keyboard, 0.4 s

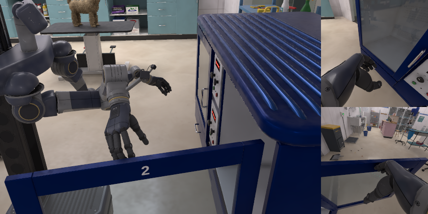R -72 463 630, 45 86 -24, -30 -11 -95, 96, tips 15 -9 124, 21 101 126, 4 102 125, -12 102 122, -27 98 105. L 26 729 1592, 60 75 -28, -42 -1 -91, 46, tips 15 -16 125, 21 -77 125, 4 -78 125, -12 -77 122, -28 -79 109. Camera 1353, -1 46 89, 100 2 0

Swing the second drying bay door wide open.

R> d3 f2 s35 k2 e1 x1 index 0 1 -1 L> d79 r6 s29 k1 q7 l3
